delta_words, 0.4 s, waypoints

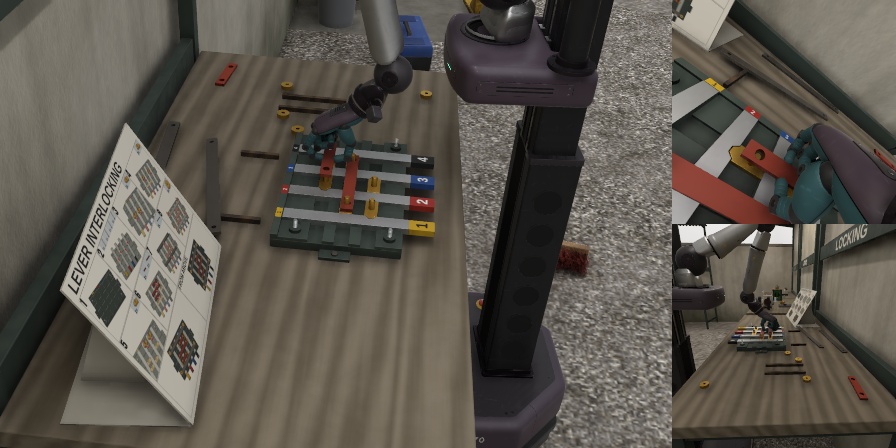R 29 898 1406, -2 100 -1, -100 -2 9, 10, tips 17 29 107, 18 64 108, 6 45 63, -10 42 56, -22 42 51. Base. Camera 951, 3 60 80, 100 -5 0

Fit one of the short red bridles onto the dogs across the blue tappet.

R down 18 tipaway 0 close 10t501505497i501492496m500500500r500500500l501499501 B500500500
